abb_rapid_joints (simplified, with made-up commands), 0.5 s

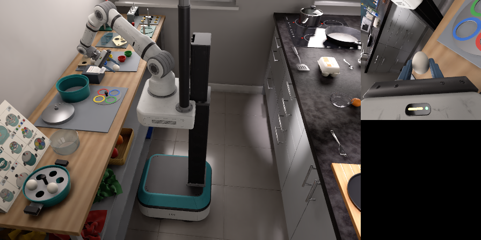R joints 28 55 88 -19 90 -143, 405 -267 106, -83 7 -55, 48 60 -64, 42. Torso joints 598. Base. Camera -191 1341 1106, 9 -75 -66, -99 -11 -1
MoveAbsJ [28.1,55.2,88.3,-19.3,90.5,-143.4], v10, fine, tool0;
g_MoveTo 41.5;
Set_torso [598.0];
Set_base [0.0,0.0,0.0];

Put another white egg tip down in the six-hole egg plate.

MoveAbsJ [3.8,50.0,106.8,-37.1,84.8,-124.5], v300, fine, tool0;
g_MoveTo 38.6;
Set_base [0.2,0.0,0.0];
